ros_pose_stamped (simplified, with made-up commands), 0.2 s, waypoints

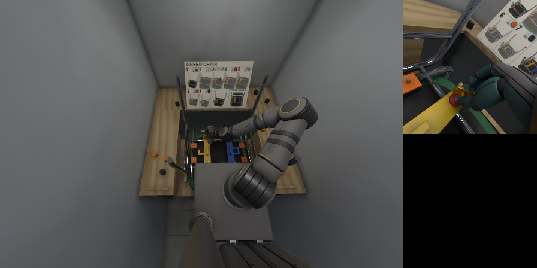R 408 117 136, -4 24 -97, 95 32 4, 11, tips 13 27 104, 20 50 105, 5 50 105. Base. Head 0 62. Camera 4 158 914, 47 0 -88, 0 -100 0
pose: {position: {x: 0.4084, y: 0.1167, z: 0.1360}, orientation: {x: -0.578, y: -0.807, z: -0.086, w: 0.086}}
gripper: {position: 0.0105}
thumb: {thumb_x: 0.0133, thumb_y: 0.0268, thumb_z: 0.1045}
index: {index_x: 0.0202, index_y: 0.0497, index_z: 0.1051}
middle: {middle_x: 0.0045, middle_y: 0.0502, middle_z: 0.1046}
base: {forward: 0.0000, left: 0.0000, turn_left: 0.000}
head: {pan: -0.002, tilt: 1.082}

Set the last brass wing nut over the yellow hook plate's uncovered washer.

pose: {position: {x: 0.4064, y: 0.1227, z: 0.1320}, orientation: {x: -0.579, y: -0.807, z: -0.086, w: 0.086}}
gripper: {position: 0.0000}
thumb: {thumb_x: 0.0138, thumb_y: 0.0404, thumb_z: 0.1000}
index: {index_x: 0.0187, index_y: 0.0424, index_z: 0.1024}
middle: {middle_x: 0.0052, middle_y: 0.0448, middle_z: 0.1030}
base: {forward: 0.0007, left: 0.0001, turn_left: -0.001}
head: {pan: -0.006, tilt: 1.082}
